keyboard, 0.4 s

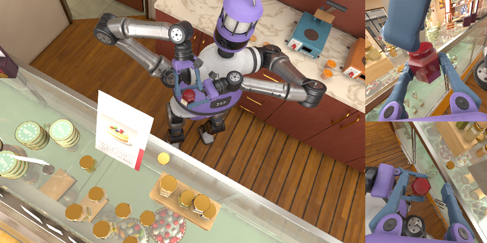R 105 839 482, 21 76 -62, -94 -1 -33, 75. L 109 915 481, -92 10 -38, -38 0 92, 55. Camera 2248, 9 92 38, 100 -10 0

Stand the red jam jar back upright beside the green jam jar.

R> d5 f20 s2 L> x10
